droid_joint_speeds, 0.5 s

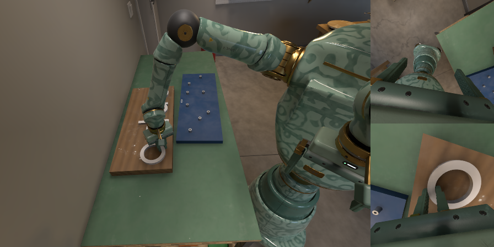R joints -48 138 -17 96 -26 26 76, 373 -517 51, 1 1 -100, 95 -31 1, 17. L joints 125 11 -95 104 -93 102 -122, 348 -16 333, 0 0 -100, 0 -100 0, 110. Torso joints 380. Base. Camera 635 -99 698, -49 -49 -73, -66 75 -6

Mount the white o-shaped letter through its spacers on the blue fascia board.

[0.29, 0.04, -0.12, 0.11, -0.11, 0.15, 0.00, 1.00, 0.00, 0.00, 0.00, 0.00, 0.00, 0.00, 0.00, 0.00, 0.000, 0.000, 0.000, 0.000]
